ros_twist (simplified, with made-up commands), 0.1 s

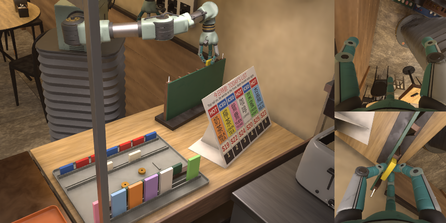R 628 6 236, 13 -10 -99, -75 64 -16, 12, tips 0 -16 146, 11 8 145, -10 8 145. L 298 263 288, 0 0 -100, 0 -100 0, 142, tips 0 82 147, 71 -41 147, -71 -41 147. Base. Camera 525 -1626 974, -5 84 -54, 100 9 5

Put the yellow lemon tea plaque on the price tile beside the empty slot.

right_twist: {linear: {x: -0.004, y: -0.011, z: -0.005}, angular: {x: 0.00, y: 0.00, z: 0.00}}
right_gripper: {position: 0.000}
right_thumb: {thumb_x: 0.000, thumb_y: 0.000, thumb_z: 0.000}
right_index: {index_x: 0.000, index_y: 0.000, index_z: 0.000}
right_middle: {middle_x: 0.000, middle_y: 0.000, middle_z: 0.000}
left_twist: {linear: {x: 0.000, y: 0.000, z: 0.000}, angular: {x: 0.00, y: 0.00, z: 0.00}}
left_gripper: {position: 0.142}
left_thumb: {thumb_x: 0.000, thumb_y: 0.000, thumb_z: 0.000}
left_index: {index_x: 0.000, index_y: 0.000, index_z: 0.000}
left_middle: {middle_x: 0.000, middle_y: 0.000, middle_z: 0.000}
cmd_vel: {linear: {x: 0.000, y: 0.000}, angular: {z: 0.00}}
